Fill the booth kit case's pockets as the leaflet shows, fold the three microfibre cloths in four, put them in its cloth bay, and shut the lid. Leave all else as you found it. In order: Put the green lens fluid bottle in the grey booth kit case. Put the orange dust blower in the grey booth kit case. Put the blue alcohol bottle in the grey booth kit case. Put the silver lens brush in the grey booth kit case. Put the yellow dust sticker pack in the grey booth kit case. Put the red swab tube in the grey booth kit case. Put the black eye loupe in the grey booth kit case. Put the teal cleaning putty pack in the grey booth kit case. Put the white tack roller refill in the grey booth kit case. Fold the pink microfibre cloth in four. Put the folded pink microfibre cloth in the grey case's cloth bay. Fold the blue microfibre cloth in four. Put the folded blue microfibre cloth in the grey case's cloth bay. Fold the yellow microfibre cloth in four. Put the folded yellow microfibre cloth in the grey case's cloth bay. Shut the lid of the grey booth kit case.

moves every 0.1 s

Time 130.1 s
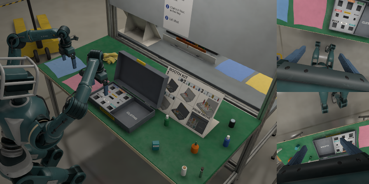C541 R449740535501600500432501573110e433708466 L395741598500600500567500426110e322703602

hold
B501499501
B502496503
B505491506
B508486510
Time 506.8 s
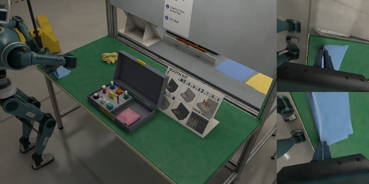C541 R345820669518597516572476565006e391747614 L308820710518597516572476565008e254750760

hold
R500500500500500500507 L500500500500500500511
L499500499
hold
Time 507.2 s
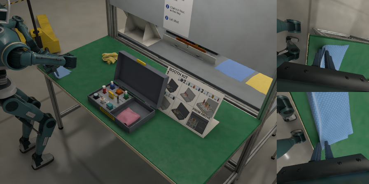C541 R345820669518597516572476565013e391747614 L308820710518597516572476565014e254750760

hold
R499500499500500500507 L500500500500500500506
R499499499 L499499499
R498498498 L498498499
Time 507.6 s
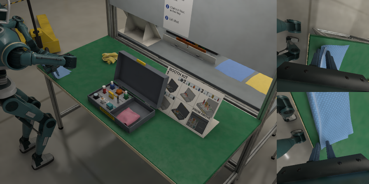C541 R345820669518597516572476565020e391747614 L308820709518597516572476565020e254750760

R496496497499500501500 L497496497499500501500
R495495495499500501504 L495495496499500501504
R494493495499500502500 L494493495499500502500
R494492494498500502500 L494492494498500502500
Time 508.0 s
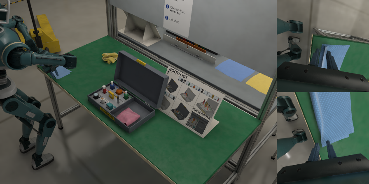C541 R343818667516597515572478565024e391747614 L306818708516598515572478565024e254750760

R494490494497500503500 L494490494497500503500
R494488495497500503500 L494488495497500503500
R496486497497500503500 L497486497497500503500
R498484499497500504500 L499485498497500504500
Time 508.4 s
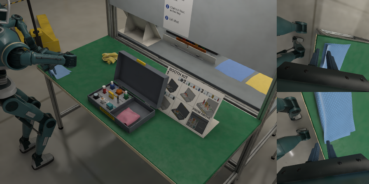C541 R341813665512599511573483566024e392744613 L304813706513599511573484566024e254747761

R501482501496500504500 L501483501497500504500
R504482503496500504500 L503482503496500504500
R505483505497500504500 L505482504496500504500
R505484505497500504500 L506484505497500504500e501487502
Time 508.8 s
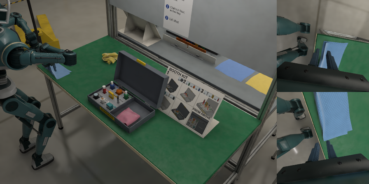C541 R342805666507600506574491567024e392739612 L305806707507600506574491567024e254743762

R504489504 L504489504498500503500e502488501
R503493502499500501500 L503493502e501493501
hold
R501499501
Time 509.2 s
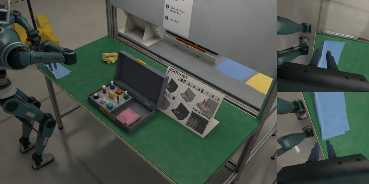C541 R343802667504600504574494567024e393737612 L306802708504600504574494567024e254740762

hold
hold
R501500500499501500500 L500500501500501500500
R502500501499503500500 L501500501500503500506
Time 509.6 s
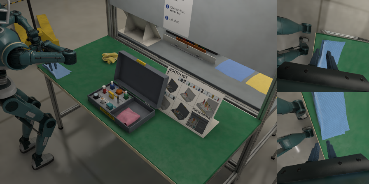C541 R343802667504600504574495567024e393737612 L306803708504600504574494567024e254740762

R504501503500507501500 L502501502500507501500
R506502504500510501497 L502501502500511501512
R509502505499513501500e500498500 L503501503500513501500
R509502505499515501500 L503501504500514502506
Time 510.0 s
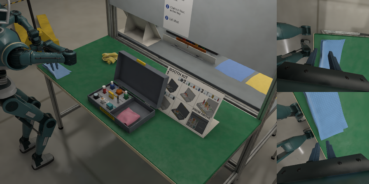C541 R346803669503600502583496556021e393737612 L307803709504600503583495556036e254739762

R509502506499516501500 L503502504500515502500
R510502505499516501500 L504502503500516502506
R510502506499515501500 L504502503500516501500
R510502506499515501500 L504501504501516501506
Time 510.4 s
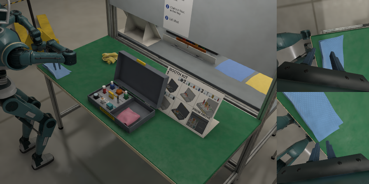C541 R349803671502600501592498538021e393738611 L309804710502600503592497538049e255739762

R509502506499516501497 L503501504501515501500
R509502505499516501500 L503501503500515502506
R508502506499515501500 L504502502500515502500
R508503506499515500500 L504503502500516501504
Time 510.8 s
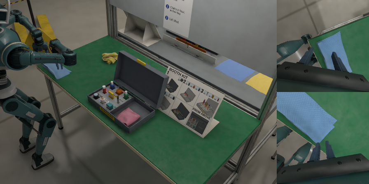C541 R353804674500600499599500514018e393739611 L310804712500600503599499514061e256738762

R505505506500516500500 L505504501501516500500
R503505507500517500500 L505505500501516500504
R502506507500517500500 L506506499501516500500
R501507507500516500497 L506507498501517500504
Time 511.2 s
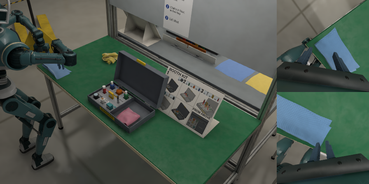C541 R355806676500600498599500490018e392741613 L313806712501600505600499490069e258738761

R500507507500516500500 L506507498501517500500
R500506507500517500500 L507507498501517500504
R500507507500517500500 L507507498501516499500e507498498
R500507507500517500500 L507507498501516499504
